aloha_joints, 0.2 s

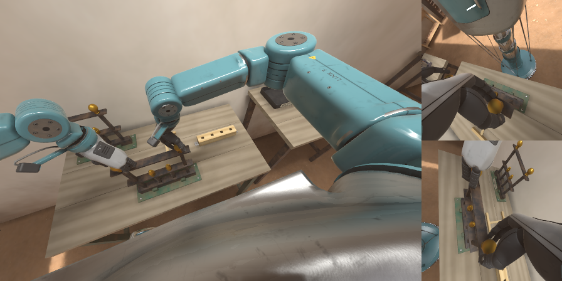R joints 89 15 -98 104 72 -76 53, 375 -2 297, -28 -30 -91, 72 56 -41, 40, tips 15 19 125, 21 74 126, 4 74 125. L joints 84 51 -92 118 89 -74 -53, 373 202 298, 24 34 -91, 41 82 41, 40, tips 15 -19 124, 22 -74 125, 4 -74 125. Torso joints 424. Base. Head -21 57. Camera 99 -24 727, 51 -19 -84, -35 -94 0
[1.471, 0.895, -1.612, 2.055, 1.551, -1.291, -0.926, 0.42, 0.015, -0.019, 0.124, 0.022, -0.074, 0.125, 0.004, -0.074, 0.125, 1.556, 0.256, -1.715, 1.817, 1.254, -1.335, 0.920, 0.42, 0.015, 0.019, 0.125, 0.021, 0.074, 0.126, 0.004, 0.074, 0.125, 0.424, 0.000, 0.000, 0.000, -0.359, 0.998]

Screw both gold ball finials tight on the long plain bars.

[1.454, 0.914, -1.594, 2.080, 1.434, -1.252, -0.395, 0.42, 0.015, -0.019, 0.124, 0.021, -0.074, 0.125, 0.004, -0.074, 0.125, 1.559, 0.267, -1.714, 1.804, 1.337, -1.239, 0.380, 0.42, 0.015, 0.019, 0.125, 0.021, 0.074, 0.126, 0.004, 0.074, 0.125, 0.424, 0.000, 0.000, 0.000, -0.357, 0.998]
